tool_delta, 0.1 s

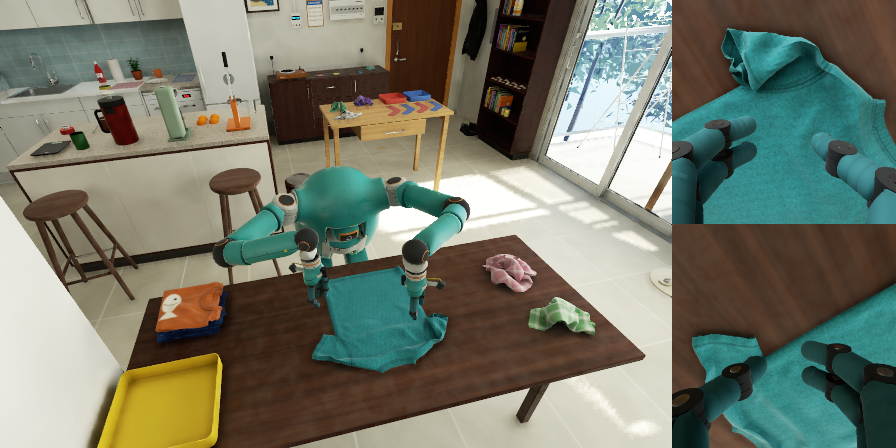R -93 841 774, 9 99 -6, 31 3 95, 27, tips 0 -22 145, 12 22 146, -12 22 146. L 215 852 733, 10 99 1, -34 4 -94, 43, tips 0 31 145, 12 -30 146, -12 -30 146. Base. Camera 959, -3 58 82, 100 5 0

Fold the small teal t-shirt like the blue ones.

R496526501497502510499t500500500i500500500m500500500 L500503505507505515501t500500500i500500500m500500500 B500500500
